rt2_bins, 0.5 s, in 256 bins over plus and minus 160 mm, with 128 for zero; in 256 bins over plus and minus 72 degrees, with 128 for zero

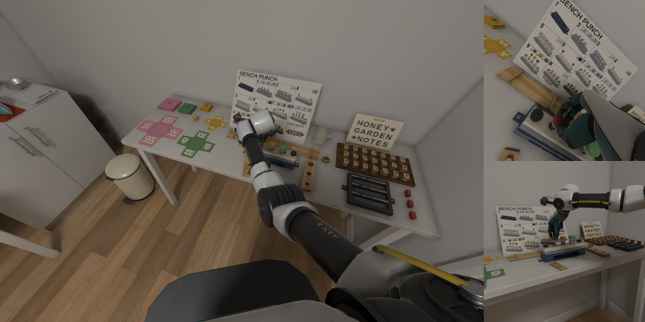R 672 -214 912, 2 -2 -100, 87 -49 3, 7, tips 13 35 123, 26 64 126, 6 49 122, -10 43 56, -22 42 51. Base. Camera 71 -16 1517, 63 -11 -77, -17 -99 0

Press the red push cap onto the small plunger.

0 128 128 128 128 128 128 166 126 110 131 130 145 131 129 144 129 128 126 131 128 127 130 128 128 128
